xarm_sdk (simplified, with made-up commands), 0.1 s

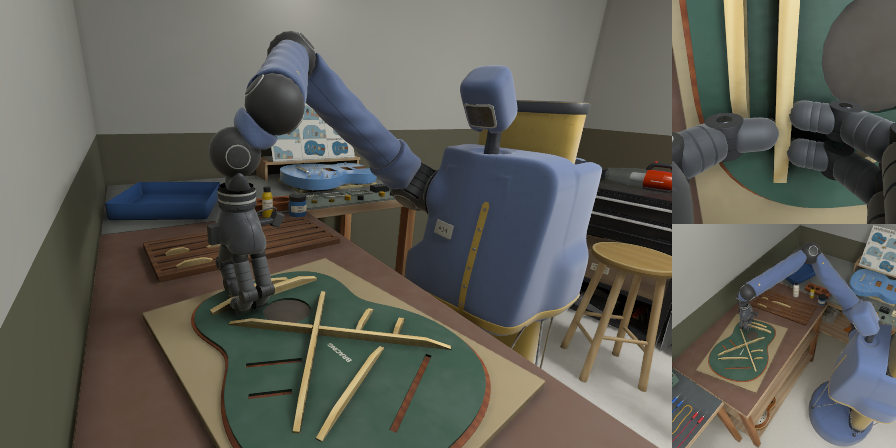R 798 -12 24, 0 -3 -100, 0 100 -3, 6, tips 0 -16 158, 15 13 160, -15 13 160. Base. Camera 1038 541 377, -60 -73 -33, -78 62 3
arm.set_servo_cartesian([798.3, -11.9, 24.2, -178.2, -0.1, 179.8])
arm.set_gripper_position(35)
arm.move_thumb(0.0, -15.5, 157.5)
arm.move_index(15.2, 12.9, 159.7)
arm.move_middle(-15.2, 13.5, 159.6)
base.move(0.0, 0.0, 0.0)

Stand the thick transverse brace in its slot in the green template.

arm.set_servo_cartesian([798.2, -11.9, 24.4, -178.2, -0.1, 179.8])
arm.set_gripper_position(0)
arm.move_thumb(0.0, -13.0, 156.5)
arm.move_index(15.2, 10.4, 158.7)
arm.move_middle(-15.2, 11.0, 158.6)
